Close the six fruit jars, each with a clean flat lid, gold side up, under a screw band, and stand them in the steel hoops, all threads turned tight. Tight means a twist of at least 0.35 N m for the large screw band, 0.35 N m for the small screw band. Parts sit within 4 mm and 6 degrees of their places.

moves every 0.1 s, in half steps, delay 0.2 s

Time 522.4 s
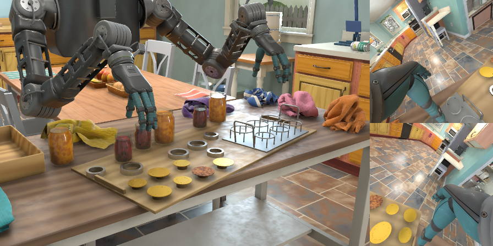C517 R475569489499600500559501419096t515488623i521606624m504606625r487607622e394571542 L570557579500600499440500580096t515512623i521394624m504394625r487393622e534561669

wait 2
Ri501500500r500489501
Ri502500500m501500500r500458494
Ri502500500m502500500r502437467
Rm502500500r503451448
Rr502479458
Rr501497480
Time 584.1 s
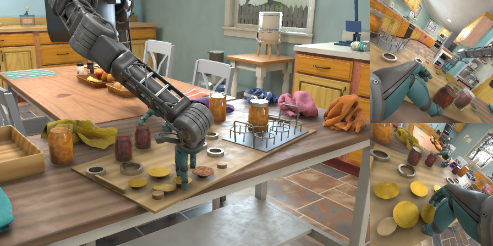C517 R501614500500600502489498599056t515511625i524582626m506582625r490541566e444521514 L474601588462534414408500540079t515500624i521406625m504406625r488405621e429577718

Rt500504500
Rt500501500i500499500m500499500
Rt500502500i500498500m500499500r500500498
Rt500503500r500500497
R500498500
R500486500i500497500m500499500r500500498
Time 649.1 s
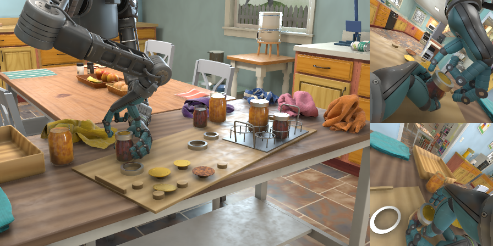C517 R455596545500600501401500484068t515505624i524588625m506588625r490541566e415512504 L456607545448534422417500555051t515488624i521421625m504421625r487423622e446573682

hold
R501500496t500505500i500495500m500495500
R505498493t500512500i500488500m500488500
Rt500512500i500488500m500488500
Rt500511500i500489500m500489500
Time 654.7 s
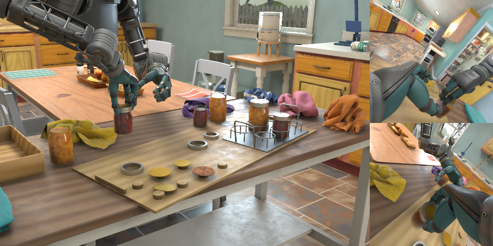C517 R457571543500600499546500589049t515516624i524580625m506579625r490543556e368486511 L471566567448534422417499556071t515496624i521411626m504411625r487410622e456574703

R583448501502520500500t502533491i498481497m499484496
R599472503500520500500t503536490i498480496m499483495
R605488504500520500500
R605498504500520500500i498479496
R604500506500520500500
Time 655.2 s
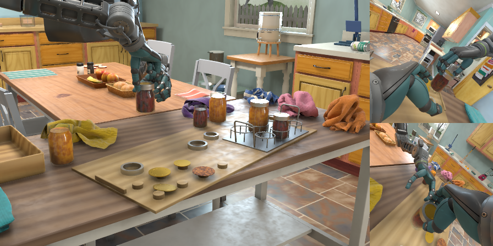C517 R482559544500600500563500578049t515516624i524580625m506579625r490543555e381492505 L471566567448534422417499556071t515496624i521411626m504411625r487410622e456574703

R604498510500520498500
R605498514500520498500
R603498516498520498500
R602498520498518500500e596532507
R602496524500518498500e595528513
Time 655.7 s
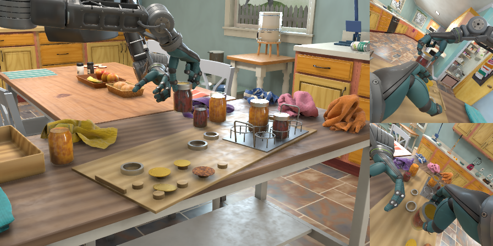C517 R509559547499600500576500564049t515516624i524580625m505579625r490543555e405504502 L471566567448534422417499556071t515496624i521411626m504411625r487410622e455574703

R601496529500520498500e589524518 L502498500
R597498533498520498500t502535489i498480496e590518524
R598498539498520498500
R597496545500520498500
R592496550500520498500
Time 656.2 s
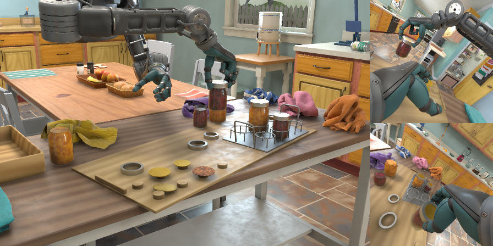C517 R534559555499600500586500551049t515516624i523580625m505579625r490543555e431510508 L471566567448534422417499556071t515496624i521411626m504411625r487410622e456574703

R588498553500520498500
R588498555498520498500
R589502556498520498500
R586514555500520498500e578502566
R573538547500520500500e563508564
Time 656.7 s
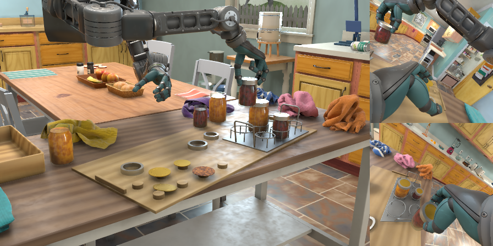C517 R558560570500600500594500534049t514516624i523580625m505579625r490543555e454513522 L471566567448534422417499556071t515496624i521411626m504411625r487410622e456574703

R559562536500518498500e551520560
R537586523498518498500e529532547
R517596510498520498500e513538533
R504582499500516498500t502536489i498479496m501482495e505534520
R500560498500510498500e502524512
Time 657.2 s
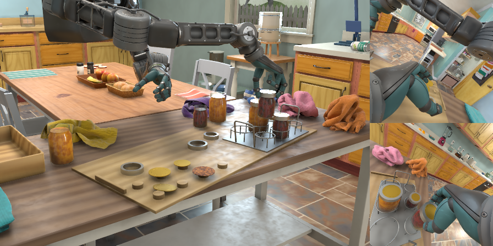C517 R571580579499600500599501514049t514516624i523580625m505579625r490543555e466519537 L471566567448534422417499556071t515496624i521411626m504411625r487410622e456574703

R502528498500506500500
R502506500500502500500
Rt504535490i498480496m499483495
R500498498
hold
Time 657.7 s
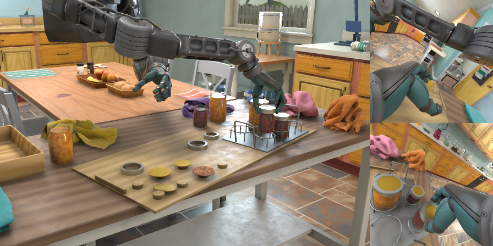C517 R571586578500600500599500511049t514516624i524580625m506579625r490543555e466522539 L471566567448534422417499556071t515496624i521411626m504411625r487410622e456574703

hold
hold
Rt504534491m500483496
R502500500
R502510498
R502518500
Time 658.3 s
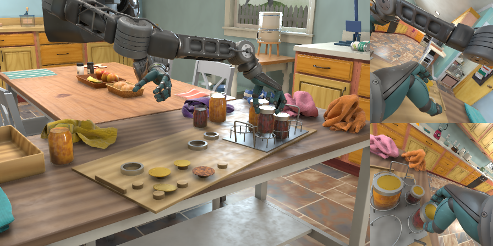C517 R571586578500600500599500511049t514516624i524580625m506579625r490543555e466523539 L471566567448534422417499556071t515496624i521411626m504411625r487410622e456574703

R502518500
R502512500t503534491i498481497m500485496
hold
hold
hold
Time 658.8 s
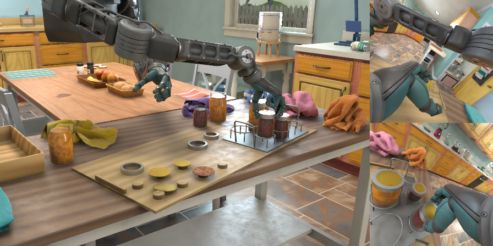C517 R572591578500600500599500511049t515515624i524580625m506579625r490543555e466525540 L471566567448534422417499556071t515496624i521411626m504411625r487410622e456574703

hold
R502496500
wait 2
R502514500
R502530500
R502534500
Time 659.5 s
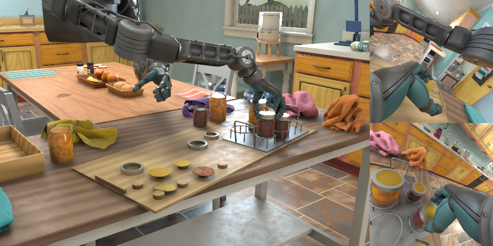C517 R572593578500600500599500511049t515515624i524580626m506579625r490543555e466525540 L471566567448534422417499556071t515496624i521411626m504411625r487410622e456574703

R502522500
R502510498
hold
hold
hold
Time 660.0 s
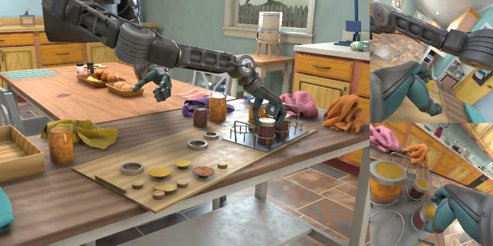C517 R572598578500600500599500511049t515515624i524580626m506579625r490543555e466527542 L471566567448534422417499556071t515496624i521411626m504411625r487410622e456574703

R498504500t501517497i499491499m500492498
Rt500499500i500499500m500499500
Rt500498500i500502500m500502500
Rt500497500i500504500m500504500
Rt500490500i500511500m500511500r500499503
Ri500511500m500511500r500499505
Rt501494500i500504500m500504500r500499505
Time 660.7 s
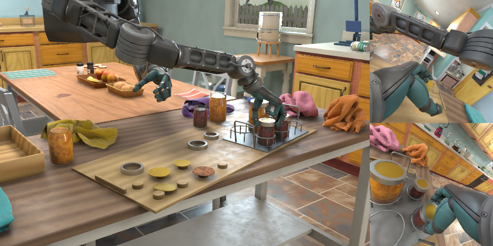C517 R572598578500600500599500511060t514510624i524585626m506584625r490542556e466528542 L471566567448534422417499556071t515496624i521411626m504411625r487410622e456574703

Rt501500500i500498500r500499506
Rr500499505
Rr500499504
hold
hold
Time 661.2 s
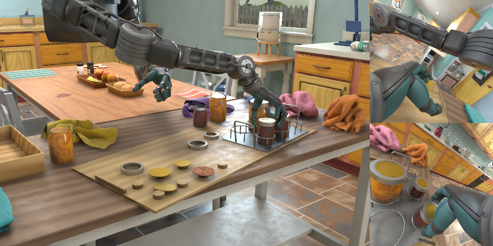C517 R572598578500600500599500511069t515505624i524588626m506588625r490540565e466528542 L471566567448534422417499556071t515496624i521411626m504411625r487410622e456574703

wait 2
R500488500
R500470500
R502444500
R500420498e501464478
R500418498e501462478
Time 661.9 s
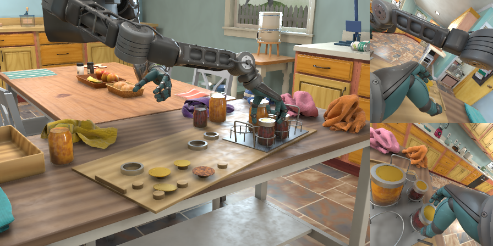C517 R572589578500600500599500511069t515505624i524588626m506588625r490540566e466525541 L471566567448534422417499556071t515496624i521411626m504411625r487410622e456574703

R500436500e500472486
R500460500
R500482502
hold
hold
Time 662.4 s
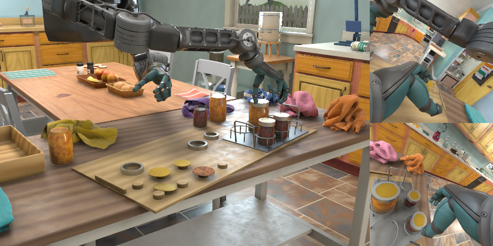C517 R572577578500600500599500511069t515505624i524588626m506588625r490540566e466519537 L471566567448534422417499556071t515496624i521411626m504411625r487410622e456574703

hold
hold
R498502500
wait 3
B497503500
B490509500
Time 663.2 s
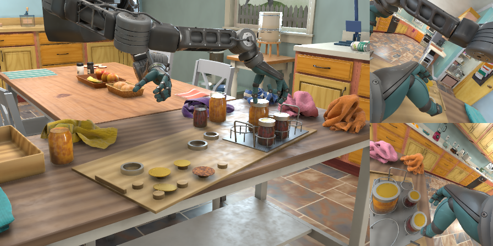C517 R572577578500600500599500511069t515505624i524588626m506588625r490540566e466519537 L471566567448534422417499556071t515496624i521411626m504411625r487410622e456574703

B484514500
B484514500
B492507498
B499501490
B501499477
